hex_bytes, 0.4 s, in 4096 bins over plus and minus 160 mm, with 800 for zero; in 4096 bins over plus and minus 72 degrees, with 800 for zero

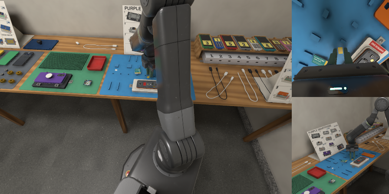R 24 576 589, 0 100 0, 56 0 -83, 20. Base. Camera 598, 0 81 58, 100 0 0

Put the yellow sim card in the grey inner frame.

7F480984B8098087F4D21800800800
